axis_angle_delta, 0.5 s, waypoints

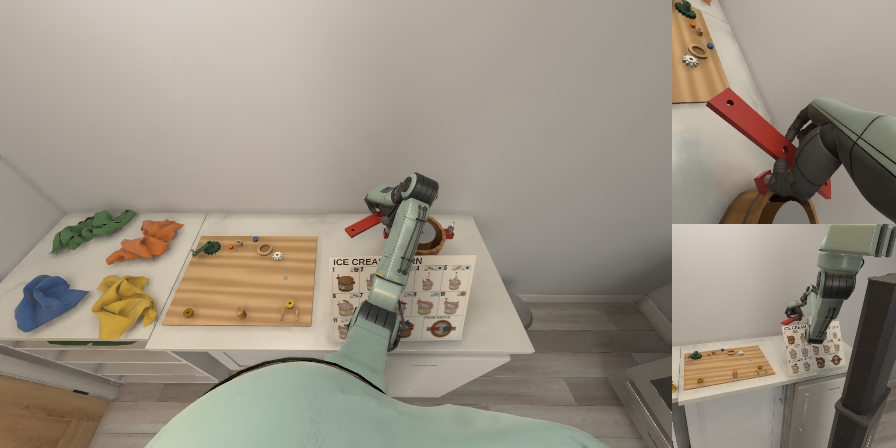R 575 -424 228, 5 -16 -99, 99 14 2, 19, tips 23 30 129, 23 81 131, 8 54 76, -13 51 68. Base. Head -25 49. Camera 101 -34 872, 60 -28 -75, -43 -90 0

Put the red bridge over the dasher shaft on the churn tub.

position: -6.3 -14.3 2.3; rotation: 0.00 0.01 -1.00 33.8; gripper: 0.4; thumb: 0.1 0.9 -0.4; index: 0.2 -1.0 -0.4; middle: 0.0 0.0 0.0; ring: 0.0 -0.1 0.0
base: 0.0 0.0 0.0
head: 0.1 0.0
